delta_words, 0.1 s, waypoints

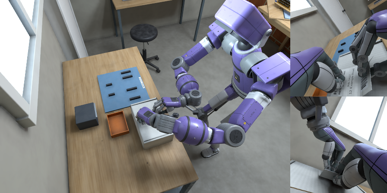R 43 830 532, -72 64 -28, -66 -75 -1, 0, tips 15 42 124, 21 52 125, 4 56 124, -12 53 121. L -21 837 506, -18 96 19, 66 26 -71, 0, tips 14 -43 123, 22 -52 125, 4 -50 125, -13 -50 122. Base. Camera 938, -2 79 62, 100 2 0

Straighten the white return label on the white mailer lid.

R up 1 near 1 cw 1 open 1t502508497i500493497m500499499r500500500 L down 9 ccw 1 open 1t500499500i500502499m500501499 B500500500
